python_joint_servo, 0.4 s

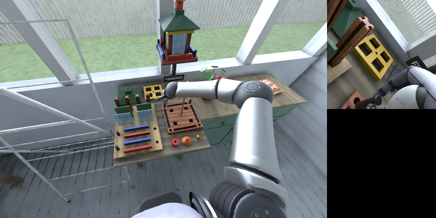R joints 108 42 51 91 -114 -42 68, 603 -163 897, 0 1 -100, 100 -4 0, 3, tips 13 27 104, 13 48 105, 5 38 53, -9 35 47. Torso joints 773. Base. Head -15 51. Camera 125 -22 1440, 61 -17 -78, -27 -96 0
arm.servo_j([1.879, 0.727, 0.897, 1.589, -1.986, -0.731, 1.181])
arm.gripper.move(0.003)
arm.move_thumb(0.013, 0.027, 0.104)
arm.move_index(0.013, 0.048, 0.105)
arm.move_middle(0.005, 0.038, 0.053)
arm.move_ring(-0.009, 0.035, 0.047)
torso.move(0.773)
base.move(0.000, 0.000, 0.000)
head.move(-0.269, 0.890)

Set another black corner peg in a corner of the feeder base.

arm.servo_j([1.817, 0.666, 0.892, 1.480, -1.999, -0.695, 1.214])
arm.gripper.move(0.000)
arm.move_thumb(0.014, 0.040, 0.100)
arm.move_index(0.015, 0.036, 0.100)
arm.move_ring(-0.009, 0.035, 0.048)
